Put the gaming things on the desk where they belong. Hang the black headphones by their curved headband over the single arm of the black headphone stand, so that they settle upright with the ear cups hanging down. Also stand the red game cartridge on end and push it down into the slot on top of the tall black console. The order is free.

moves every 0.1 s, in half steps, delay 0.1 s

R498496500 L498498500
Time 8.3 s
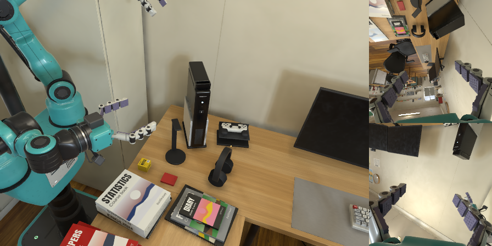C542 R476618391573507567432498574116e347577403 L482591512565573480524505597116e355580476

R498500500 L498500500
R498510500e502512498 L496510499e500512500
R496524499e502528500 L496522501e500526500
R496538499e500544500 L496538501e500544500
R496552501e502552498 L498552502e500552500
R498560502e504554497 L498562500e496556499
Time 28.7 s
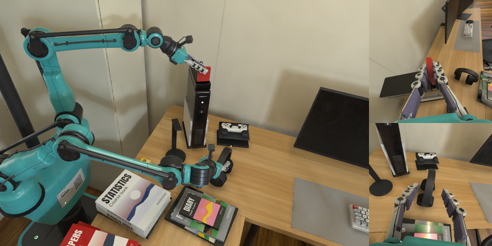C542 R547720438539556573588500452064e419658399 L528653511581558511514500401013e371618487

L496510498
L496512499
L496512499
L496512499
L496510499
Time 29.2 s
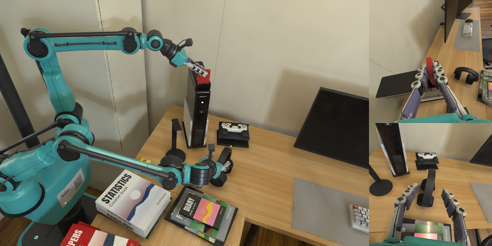C542 R547720438539556573588500452064e419658399 L528656511581558511513500401013e371618487

L496510498
L498510498
L498510498
L498510500
L496512499
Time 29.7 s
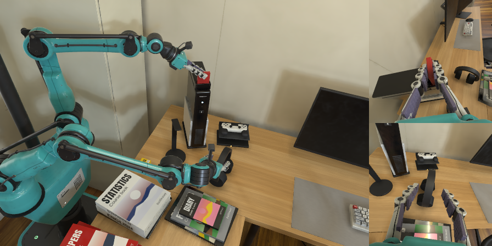C542 R547720438539556573588500452064e419658399 L528659511581558511513500401013e371618487

L496512499
L496512498
L496508498
hold
hold
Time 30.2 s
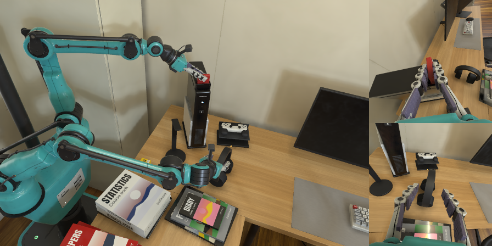C542 R547720438539556573588500452064e419658399 L528662511581558511513500401013e371618487

hold
L498496500
hold
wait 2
L496496498500500500531
hold
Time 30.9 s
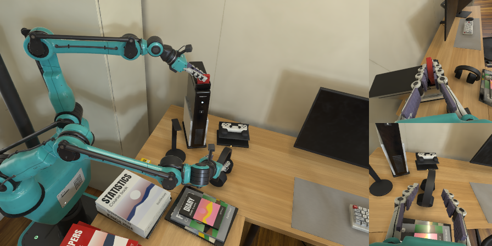C542 R547720438539556573588500452064e419658399 L528662511581558511513500401013e371618487

hold
hold
hold
hold
R498500502 L494492499
R502512512 L484482498
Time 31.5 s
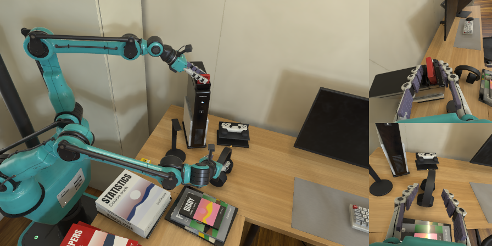C542 R547720438539556573588500452064e419658399 L528662511581558511513500401044e371618487

R509526523 L474470497
R514538532 L464456495
R516542534 L458444495
R514538532 L450434494
R513532528 L444426493
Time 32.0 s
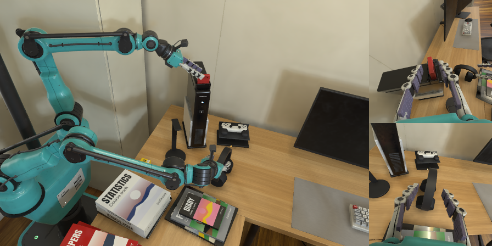C542 R550728444539556573588500453064e423663401 L522654510580558511513500401044e364619486

R509526523 L442426493
R506520517502500500460 L447430491
R503512510502500500460 L457442492
R499502504500500500460 L467454494
R498498502500500500460 L476468497
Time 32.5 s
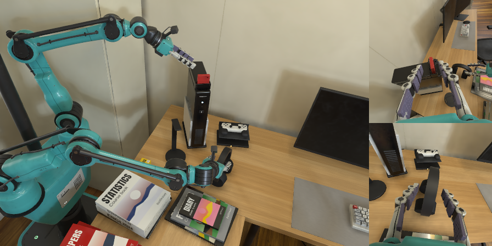C542 R552732447539556573588500453046e425667403 L512641509580559511513500401044e357620485

R498496500500502498468 L484478498
L490486499
R498496500500500500500
hold
hold
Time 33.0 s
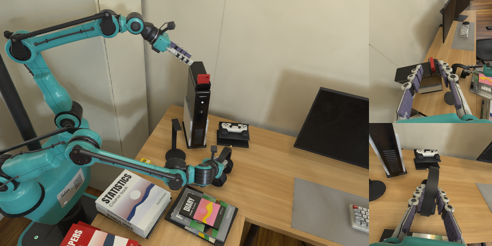C542 R552732448539556573588500452028e425667403 L511638509581558511513500401044e356621484

hold
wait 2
R496476503500504500500
R491454507500510500500
R480428512500518500500
R466416516502524498500
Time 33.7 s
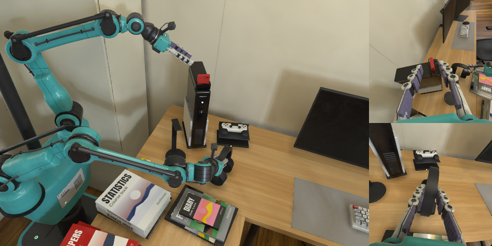C542 R551727449542556571586500448028e422662404 L511638509581558511513500401044e355621484

R441418519502530498500
R415428519502538498500
R391448518502542500500
R375466516502544500500
R367478515502544502500
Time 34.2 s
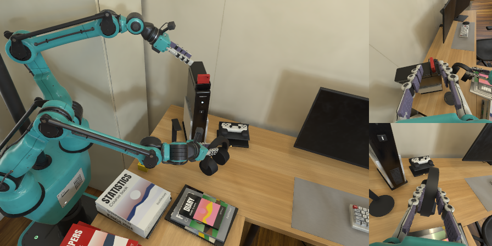C542 R535715452560556557569500427028e400637409 L510638509581558511513500401044e355621484

R367486513502544502500
R371488514502542502500
R377488514502540500500
R389488520502536500500
R402490526502534500500
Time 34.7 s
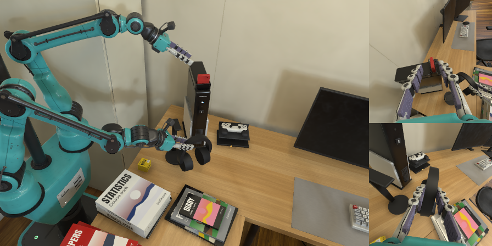C542 R509713456574556536543501410028e376624412 L510638509581558511513500401044e356621484

R421492534502528500500
R439492538502524500500
R456492541502518498500
R469492538500514498500
R480494532
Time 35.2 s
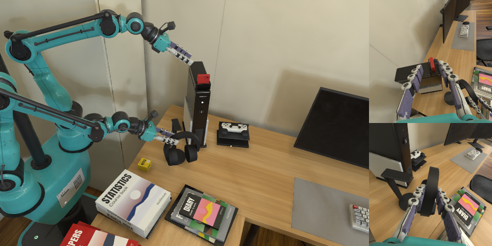C542 R497712463579556523527501404028e367621414 L511638509581558511513500401044e356621484

R487496525
R492496513502502500500
hold
hold
R496496499500500498500
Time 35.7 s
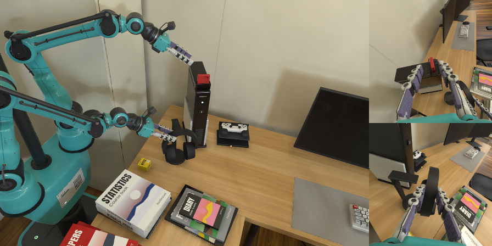C542 R495712466580557522525502403028e367621415 L511638509581558511513500401044e356621484

hold
hold
hold
R492494519
R487492539500500498500
R482492564
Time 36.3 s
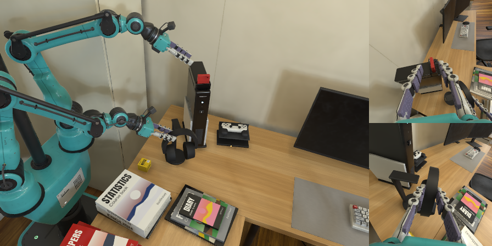C542 R495712469580556521525501403028e367621415 L511638509581558511513500401044e356621484

R478494576
R478498574
R480502564502498498500
R484506544
R488510527
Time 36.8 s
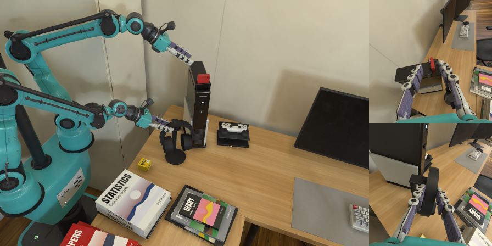C542 R491713483580556522525501403028e368622420 L511638509581558511513500401044e356621484

R493514511
R495514505
R498508502
hold
hold
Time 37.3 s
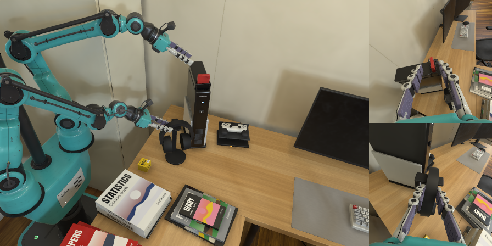C542 R491716484580556522526502403028e370623422 L511638509581558511513500401044e356621484

R496496498
hold
hold
R498496500500500500537
hold
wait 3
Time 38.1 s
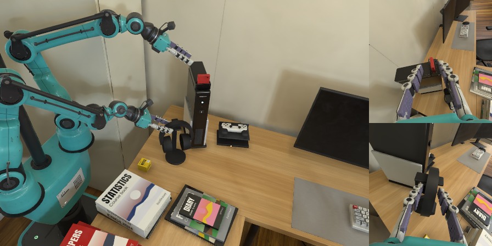C542 R491716485580556522526501403065e370623422 L511638509581558511513500401044e356621484

hold
R490490497
R479480493
R467466490
R457456488
R449446485
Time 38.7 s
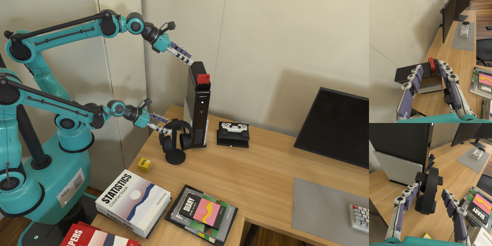C542 R487713484580556522526502403065e365621419 L511638509581558511513500401044e356621484

R442438484
R440432482
R440434482
R445440485
R453450488
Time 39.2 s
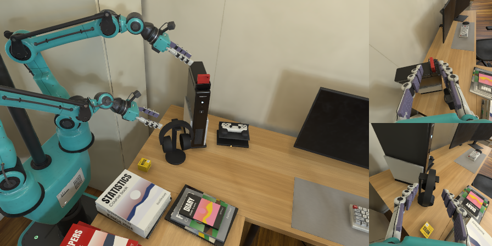C542 R476700481580556522526502403065e350618408 L510638509581558511513500401044e356621484

R465462491
R476474495
R486484496
hold
hold
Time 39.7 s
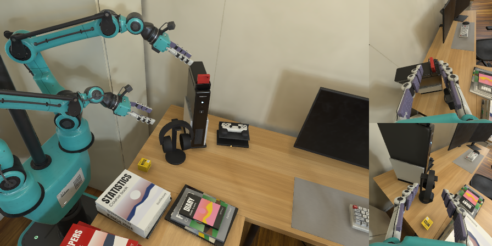C542 R470694479580556522526502403065e345618404 L511638509581558511513500401044e356621484

hold
hold
hold
hold
hold
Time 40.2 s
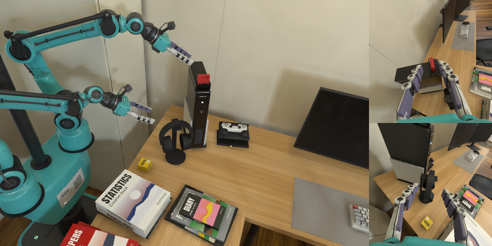C542 R470694479580556522526502403065e345618404 L511638509581558511513500401044e356621484

hold
hold
hold
hold
hold
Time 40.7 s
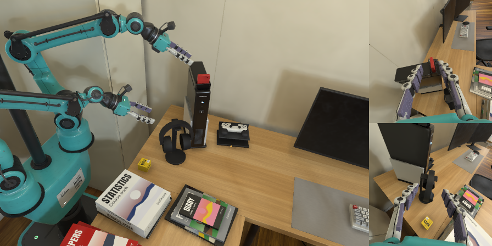C542 R470694479580556522526502403065e345618404 L511638509581558511513500401044e356621484

done
